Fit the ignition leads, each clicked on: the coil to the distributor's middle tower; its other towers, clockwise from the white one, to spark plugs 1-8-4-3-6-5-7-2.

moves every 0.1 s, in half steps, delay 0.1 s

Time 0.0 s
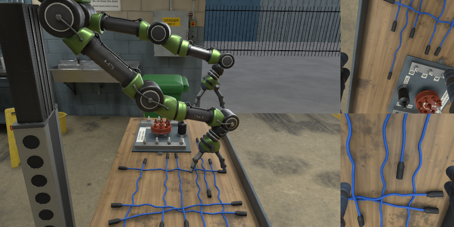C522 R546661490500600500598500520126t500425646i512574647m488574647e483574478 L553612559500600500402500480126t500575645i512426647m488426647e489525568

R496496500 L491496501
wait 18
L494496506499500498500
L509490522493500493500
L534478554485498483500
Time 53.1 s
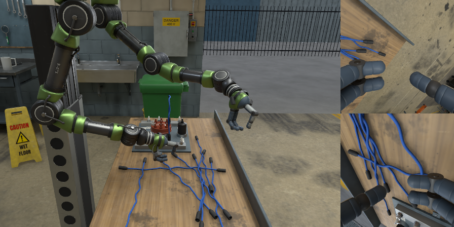C522 R504663519551582527415552502026t500478629i512521630m488521631e383594489 L577608478514583447553448433030t500524630i512477631m488477631e486560565

R407500570507512545500
R404502569510510557500
R403502570514504564500
R400502577518494567500
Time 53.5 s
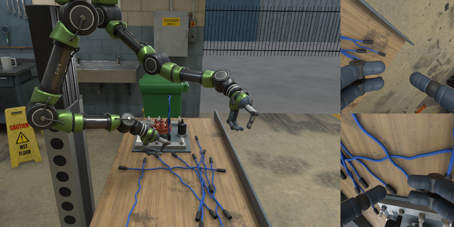C522 R488663531530591529405528510026t500478629i512521630m488521631e384592474 L577608478514583447553448433030t500524630i512477631m488477631e486561565

R398508582520484563500
R422538568517484546500
R455568545511490526500
R483578522505496511500
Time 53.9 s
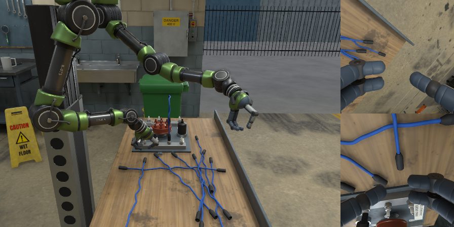C522 R472667543496592539400494505026t500478629i512521630m488521631e389593471 L577608478514583447553448433030t500524630i512477631m488477631e486561565

R493566511
R497540507
R498518504
hold
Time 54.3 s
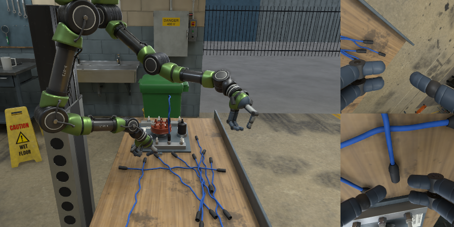C522 R470678545493592540400491503026t500478629i512521630m488521631e393595474 L577608478514583447553448433030t500524630i512477631m488477631e486561565

hold
R504514510497500499500t500498500i500502500m500502500
R506530517492498498500
R507540522490498499500
R506542520488498500500
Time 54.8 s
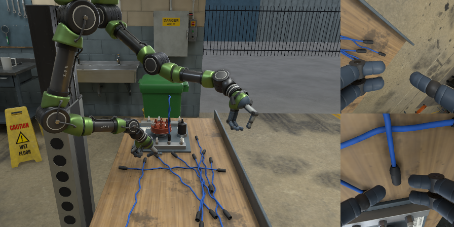C522 R471680546493592538400491503028t500477629i512522630m488522631e395596474 L577608478514583447553448433030t500524630i512477631m488477631e486561565

R503540520
R499538517
R497532514497500499500
R496528509
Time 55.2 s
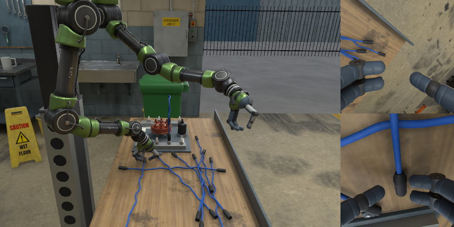C522 R472688549493594534400491503030t500476629i512523630m488523631e401598477 L577608478514583447553448433030t500524630i512477631m488477631e486561565

hold
R498508504
hold
Rt500499501
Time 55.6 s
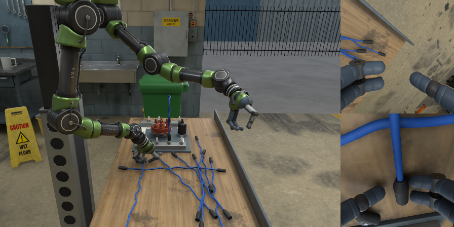C522 R472691550493594533400492503029t500477629i512523630m488523631e403599478 L577608478514583447553448433030t500524630i512477631m488477631e486561565

hold
Rt500503501i500496500m500496500
Rt500504501m500495500
Ri500495501m500495500
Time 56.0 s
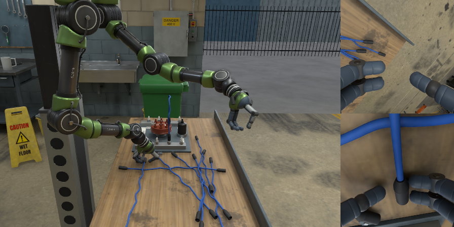C522 R472691550493594533400492503026t500478629i512521630m488521631e403599478 L577608478514583447553448433030t500524630i512477631m488477631e486561565

Rt500504500i500495500m500495500
Rt500505500i500495500m500495500
R496502500i500495500m500495500
Rt500504500i500495500m500495500
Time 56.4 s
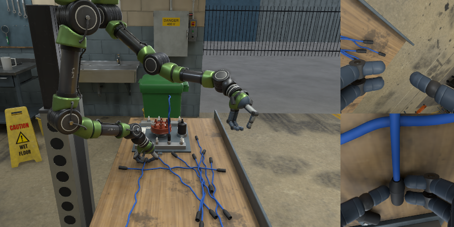C522 R472691550493594533400492503015t500483629i512516630m488515631e403599478 L577608478514583447553448433030t500524630i512477631m488477631e486561565

Rt500499500i500500501m500499500
Rt500508495i500494497m500494496
Rt500517488i500487493m500488492
Rt500523482i500482489m500483489
Rt500520485
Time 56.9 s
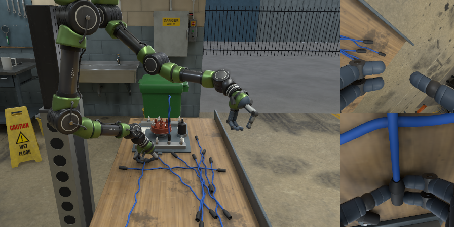C522 R472691550493594533400492503011t500486628i512515630m488513630e403599478 L577608478514583447553448433030t500524630i512477631m488477631e486561565

Rt500519487m500482489
Rt500515491i500484491m500484491
R498498501t500514493i500485492m500485492
R498482501t500513493
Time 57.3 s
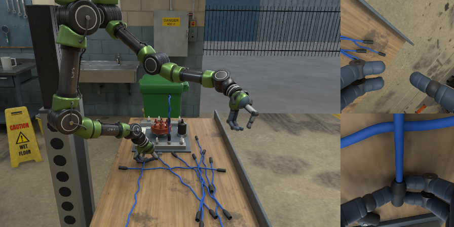C522 R472691550493594533400492503010t500488626i512515630m488513630e403599478 L577608478514583447553448433030t500524630i512477631m488477631e486561565

R498462501t500512494i500486493m500487493
R499436506493498497500i500486492m500487492
R499426510486498492500
R508440524468496480500
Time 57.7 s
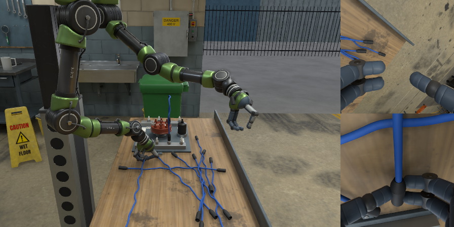C522 R472686550493594532400492503010t500487627i512515630m488513630e402598476 L577608478514583447553448433030t500524630i512477631m488477631e486561565

R514462538457494465500
R526470557454492449500t500513492i500485491m500486491
R529464569458490437500t500515491i500483490m500484490
R526454576462482432500t500517489i500482489m500483489
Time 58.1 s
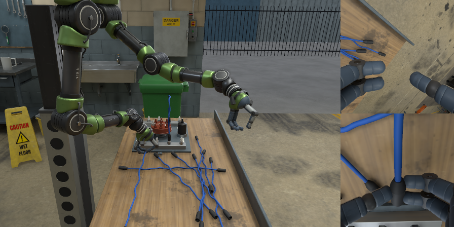C522 R475678555510599511400510499010t500487627i512515630m488513630e410600477 L577608478514583447553448433030t500524630i512477631m488477631e486561565

R521446574463476433500t500514492i500484490m500485491
R515446566457470439500t500512494i500486492m500487492
R510450557453466447500
R503452554445462454500
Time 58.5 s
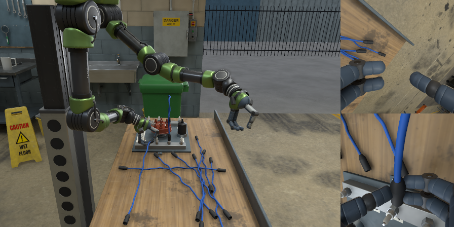C522 R480669567547588493413545481010t500487627i512515630m488513630e419602487 L577608478514583447553448433030t500524630i512477631m488477631e486561565

R497454556442460461500
R490454563439456467500
R484456569441452473500
R479456579441450481500
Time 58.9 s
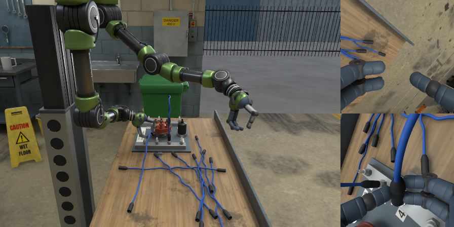C522 R481661576571568481434553446011t500487627i512515630m488513630e421602497 L577608478514583447553448433030t500524630i512477631m488477631e486561565

R481458590442448482500
R496462606441448485500
R517464621440452488500
R551470626447462491500t500514492i500484489m500485490
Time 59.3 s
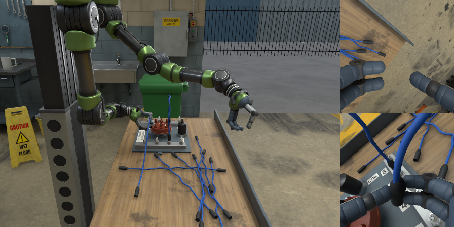C522 R478653591583552483461533414011t500487627i512515630m488513630e421602504 L577608478514583447553448433030t500524630i512477631m488477631e486561565

R582474623455472495500t500516491i500482488m500483489
R598486604466482498500t500518489i500481487m500482488
R597498583474488500500
R574514550484492501500
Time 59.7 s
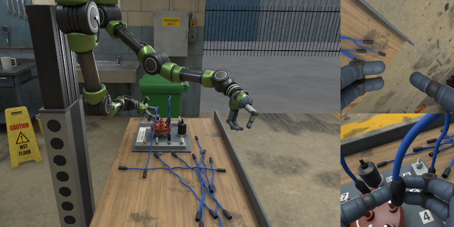C522 R490649612589544485480508402010t500487627i512515630m488513630e425598522 L577608478514583447553448433030t500524630i512477631m488477631e486561565

R548522524m500482487
R523518507
R507510500500498500500t500516491i500482488m500483488
R500502500t500513494i500484490m500485490
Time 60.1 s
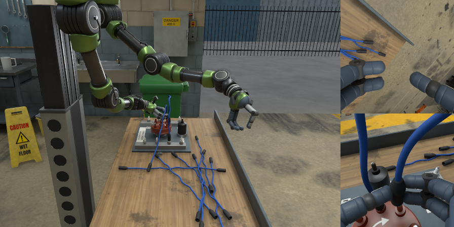C522 R500651619589543485483500401010t500487627i512515630m488513630e429594532 L577608478514583447553448433030t500524630i512477631m488477631e486561565

Rt500511495i500486490m500486491
hold
Ri500486491
hold
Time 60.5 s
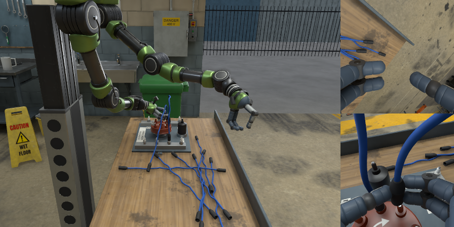C522 R501652619589543485484500401011t500486628i512514630m488513630e429594532 L577608478514583447553448433030t500524630i512477631m488477631e486561565

R496500498
hold
hold
hold
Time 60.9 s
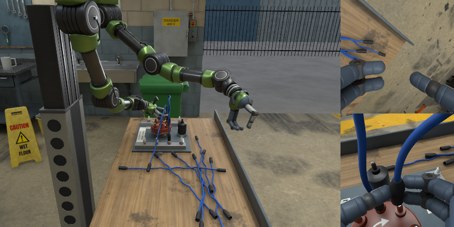C522 R501652619589543485484500401011t500486628i512514630m488513630e429594532 L577608478514583447553448433030t500524630i512477631m488477631e486561565

R500502500496498500500
R500506500491494501500
R500510500488490500500
R500512500488490500500
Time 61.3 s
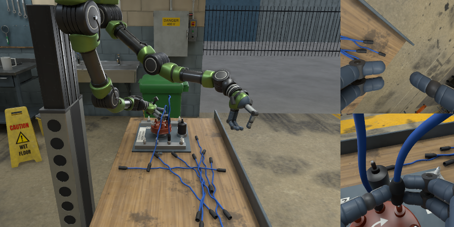C522 R501652619589543486485498401011t500486628i512514630m488513630e429594532 L577608478514583447553448433030t500524630i512477631m488477631e486561565

R500512500491492501500
R500514500494494501500
R500518500
R498520501
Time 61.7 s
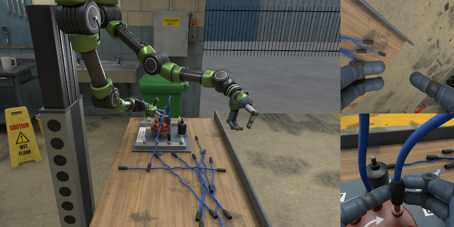C522 R501655619590542488490493401011t500486628i512514630m488513630e430594532 L577608478514583447553448433030t500524630i512477631m488477631e486561565

R498520501
R497520499
hold
hold
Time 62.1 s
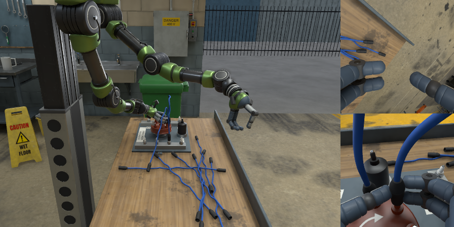C522 R501658619590543488491492401011t500486628i512514630m488513630e430594534 L577608478514583447553448433030t500524630i512477631m488477631e486561565

Rt500513493i500486491m500486490
Rt500512494m500486491
hold
R498502501t500515492i500485490m500485489
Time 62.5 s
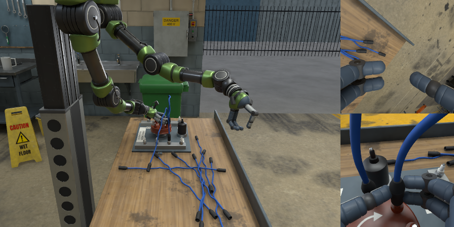C522 R501659619590543488491492401011t500486628i512514630m488513630e430593534 L577608478514583447553448433030t500524630i512477631m488477631e486561565

R498508501t500517490i500483489m500483488
R498516501t500519488i500482488m500482487
R499526498t500515491i500484490m500484489
R499534498t500514492i500485490
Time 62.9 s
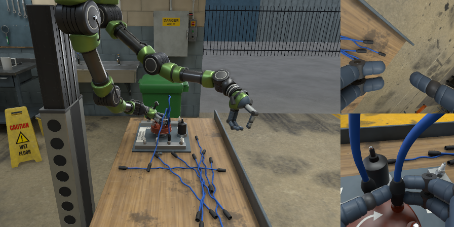C522 R501660619590542488491492401010t500486628i512514630m488513630e431593535 L577608478514583447553448433030t500524630i512477631m488477631e486561565

R502538499t500516491i500483489m500483488
R501540497t500518490i500481488m500481487
R501536497t500520485i500483491m500482490
Rt500519486
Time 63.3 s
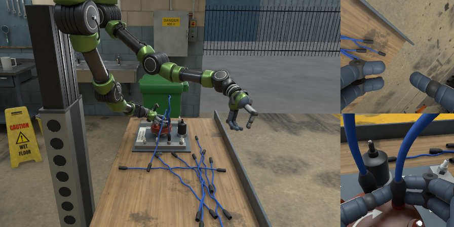C522 R501664619590541488491493401010t500488627i512515629m488515630e432590540 L576608477514583447553448433030t500524630i512477631m488477631e486560565

R500524496m500481490 L501500506500500500500
R499518494
R499510494498500501500
R497502495
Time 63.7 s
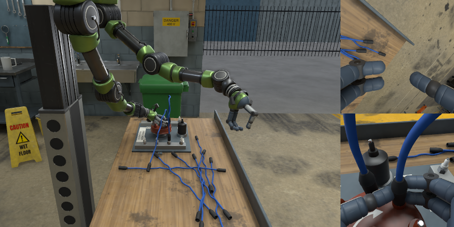C522 R501664619590543488490492401010t500489625i512516629m488515630e432590541 L576608477514583447553448433030t500524630i512477631m488477631e486560565

R497500495
hold
hold
hold
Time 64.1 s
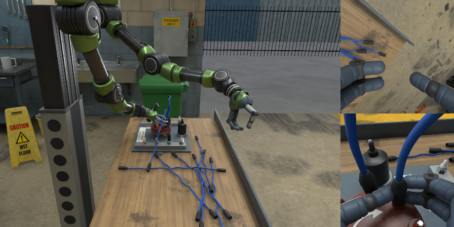C522 R501664619590543488490492401010t500489626i512516629m488515630e432591539 L577608478514583447553448433030t500524630i512477631m488477631e486561565

Rt500513491i500486493m500485492
Rt500505497i500495498m500495498
Rt500499500i500501500m500501500
Rt500498500i500502500m500502500
Rt500498500i500503500m500504500
Rt500497500i500503500m500504500
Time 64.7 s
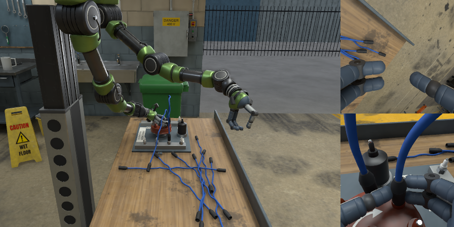C522 R501663619590542488490492401014t500486626i512517630m488516631e431591539 L577608478514583447553448433030t500524630i512477631m488477631e486561565

Ri500503500m500504500
Rt500498500i500501500
Rt500498499m500501500
R494488499t500499500
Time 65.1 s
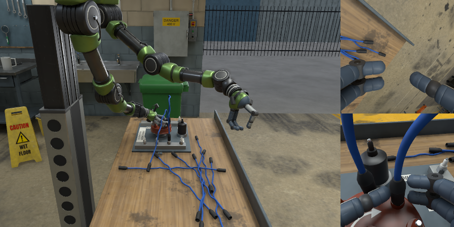C522 R501664619590542488490492401020t500483626i512520630m488520631e431591538 L577608478514583447553448433030t500524630i512477631m488477631e486561565

R491474501
R479454504503500501500t500498502m500501500
R465436508508500502500t500497502
R442416517528504511500t500497503i500501501
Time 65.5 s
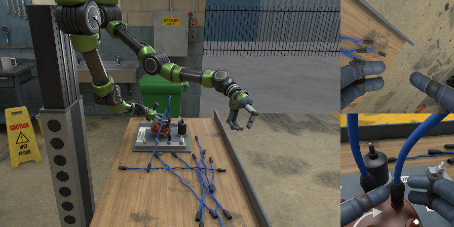C522 R500660619590543488491492401021t500482627i512520630m488520631e430593535 L577608478514583447553448433030t500524630i512477631m488477631e486561565

R425402528549506521500
R413390531567508531500t500498501
R409382531575506538500
R418374535580500542500t500499500
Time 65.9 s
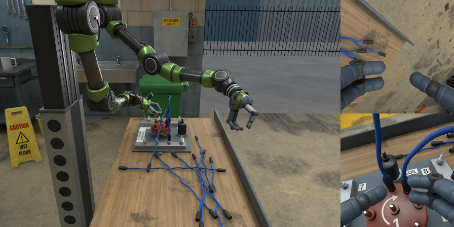C522 R489645623584554497487515402025t500479629i512521631m488521631e426597525 L577608478514583447553448433030t500524630i512477631m488477631e486561565

R437368542580492542500
R479366558578480534500
R523370571573472523500
R571386576566466508500
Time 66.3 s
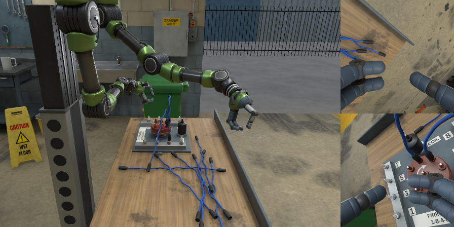C522 R477624631568567529482554418026t500478629i512521631m488521631e424600515 L577608478514583447553448433030t500524630i512477631m488477631e486561565

R604402572556464496500
R630424558547462485500
R648438537540464477500
R658456503533466474500
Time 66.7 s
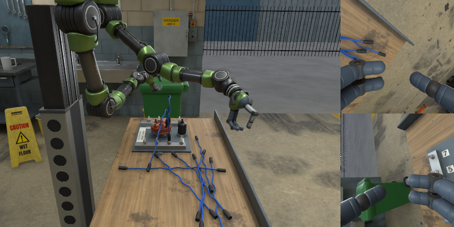C522 R492605644557552564496580440026t500478629i512521631m488521631e429599518 L577608478514583447553448433030t500524630i512477631m488477631e486561565

R657468468527468476500
R645488430521472480500
R630504402516476488500
R607524381510482496500
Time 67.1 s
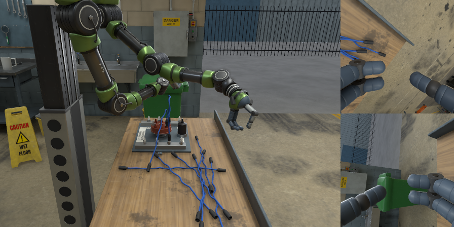C522 R519599642549532582517588456026t500478629i512521631m488521631e441596521 L577608478514583447553448433030t500524630i512477631m488477631e486561565

R589538367503488505500
R566554360499494513500
R550564358494498518500
R533576357492504524500
